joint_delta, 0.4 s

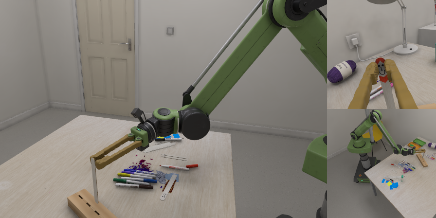R joints -66 51 144 76 41 99, 291 935 926, -26 95 -16, 96 27 2, 11. Torso joints 198. Camera -260 1085 1278, 79 -50 -34, -52 -85 3

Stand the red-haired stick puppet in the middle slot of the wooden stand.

R498503500501496508499
